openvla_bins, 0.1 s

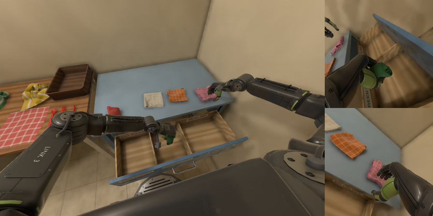R 324 -75 727, -2 61 79, -27 -77 58, 48, tips 15 15 124, 21 78 125, 4 78 125, -12 79 121, -27 81 109. L 40 189 703, -1 62 79, -97 20 -17, 12, tips 15 -34 124, 22 -61 126, 4 -61 125, -13 -57 122, -27 -57 109. Base. Head -15 52. Camera 1434, 0 -61 -79

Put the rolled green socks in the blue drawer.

130 126 130 126 129 127 127 128 128 128 128 128 128 128 128 128 128 128 128 128 128 128 129 130 131 128 128 128 0 128 128 128 128 128 128 128 128 128 128 128 128 128 128 128 128 128 128 128 128
